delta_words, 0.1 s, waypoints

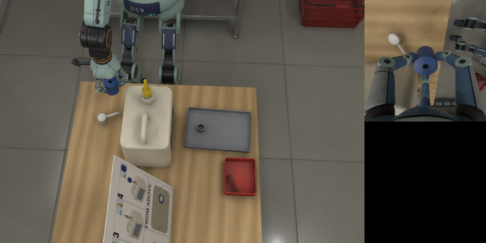R -247 1207 749, 0 100 0, 54 0 84, 44, tips 0 -29 146, 26 15 146, -26 15 146. Camera 1310, 0 89 45, 100 1 0

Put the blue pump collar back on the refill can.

R right 3 up 29 near 3 cw 2 close 15t500508497i490494497m510494496
